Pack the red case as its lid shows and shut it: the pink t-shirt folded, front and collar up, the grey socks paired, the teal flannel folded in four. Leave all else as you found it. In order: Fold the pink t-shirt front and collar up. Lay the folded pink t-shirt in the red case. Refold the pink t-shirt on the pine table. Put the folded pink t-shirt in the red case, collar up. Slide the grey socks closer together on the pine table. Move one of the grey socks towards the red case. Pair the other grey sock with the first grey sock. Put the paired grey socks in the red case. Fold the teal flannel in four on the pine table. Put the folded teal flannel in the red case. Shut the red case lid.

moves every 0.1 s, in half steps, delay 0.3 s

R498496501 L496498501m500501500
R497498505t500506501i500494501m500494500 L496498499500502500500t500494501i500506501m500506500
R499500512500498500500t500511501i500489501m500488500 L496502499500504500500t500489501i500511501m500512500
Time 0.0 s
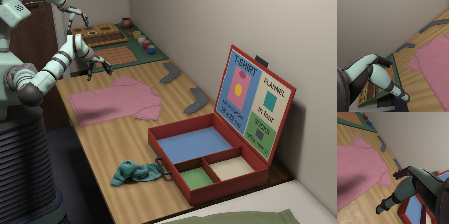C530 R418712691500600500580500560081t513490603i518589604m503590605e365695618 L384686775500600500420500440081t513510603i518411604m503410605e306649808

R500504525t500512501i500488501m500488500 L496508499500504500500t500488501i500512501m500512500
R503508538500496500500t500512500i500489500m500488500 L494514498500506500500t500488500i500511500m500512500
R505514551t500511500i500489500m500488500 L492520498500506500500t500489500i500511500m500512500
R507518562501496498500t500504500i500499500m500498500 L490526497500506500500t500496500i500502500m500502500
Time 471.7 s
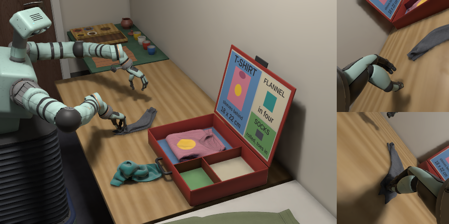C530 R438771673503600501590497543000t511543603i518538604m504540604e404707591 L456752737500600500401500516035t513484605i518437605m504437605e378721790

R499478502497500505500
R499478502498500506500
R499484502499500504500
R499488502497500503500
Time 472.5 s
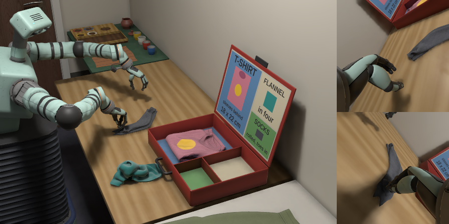C530 R439767673497600498590504543000t511543603i518538604m504540604e405704592 L456752737500600500401500516035t513484605i518437605m504437605e378721790

Rt502510495i500494498
Rt502512494i499493497m500496499
Rt500497500i500502501m499501501
Rt499495500i499504501m499502501
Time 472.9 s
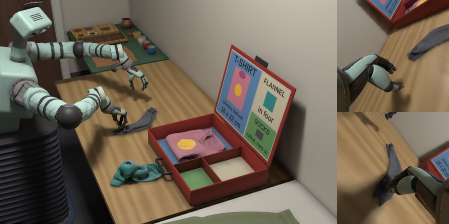C530 R439766674497600498590504543000t512542603i519539604m503541604e405704592 L456752737500600500401500516035t513484605i518437605m504437605e378721790

hold
Rt499498500i500501500m500501501
Rt500501499i501501500
Rt500499500i501503501m499501501
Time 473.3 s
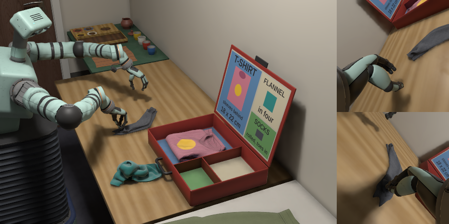C530 R439766674497600498590504543000t511539602i519540605m503541605e405704592 L456752737500600500401500516035t513484605i518437605m504437605e378721790

R498496499501500498500t499491501i502509503m499508501
R498496499501500496500t499480502i502520504m499518502
R499498502503500495500t499476501i502521502m499518501
R499498502503500495500t500483500i500518500m500515499
R502496501502500492500t501492500i499512499m501507499
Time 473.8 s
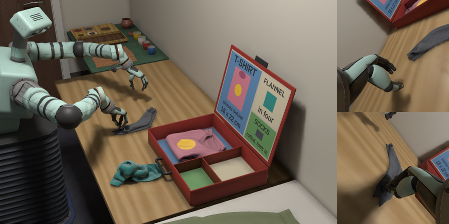C530 R439766673498600499590502543005t510531603i521547607m501550607e404704592 L456752737500600500401500516035t513484605i518437605m504437605e378721790

R502496501502500492500i498505498m502503499
R499498502504500493500t502499501
R499498502503500495500
R498496499502500494500i499500500
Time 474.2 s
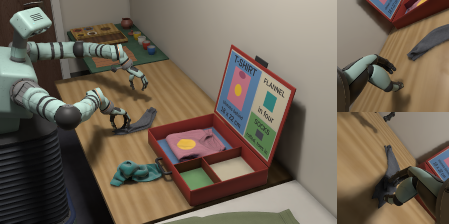C530 R440766674503600501590497544036t510515604i520564607m502563606e404704592 L456752737500600500401500516035t513484605i518437605m504437605e378721790

R498496501502500494500t501501500
R498502501
R498506499i499499499
R498510499
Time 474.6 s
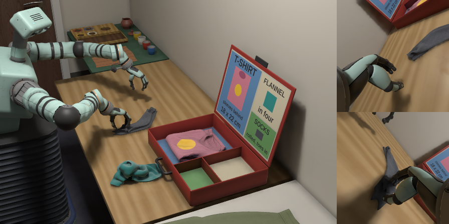C530 R440766674507600503590492543037t512515604i519564606m503563606e403704591 L456752737500600500401500516035t513484605i518437605m504437605e378721790

R498514501
R498514501
R498512501
R496510501
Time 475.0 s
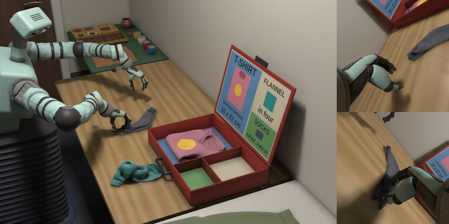C530 R440769674507600503590492543035t512515604i518563605m503563606e404706591 L456752737500600500401500516035t513484605i518437605m504437605e378721790

R498506501
R498506499
Rt501500501i500500501m501499500
hold
